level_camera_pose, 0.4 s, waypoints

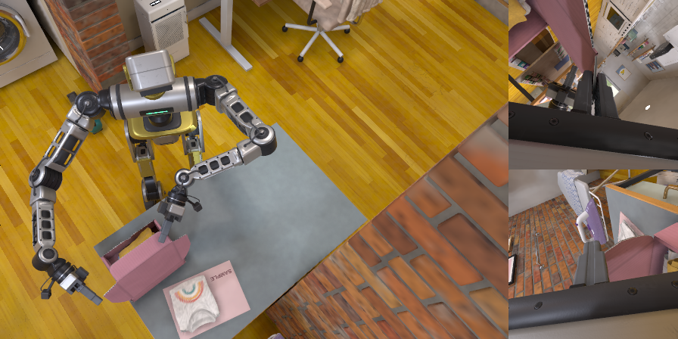R -386 1349 148, 76 35 -55, -21 93 30, 0. L -194 1275 334, -32 35 -88, 33 -83 -45, 6. Base. Camera 1546, 8 90 42, 100 -8 0
R404837287576535445479593530000 L452819333468535412533417455006 B500500500

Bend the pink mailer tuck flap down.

L450820335476526406527409468007
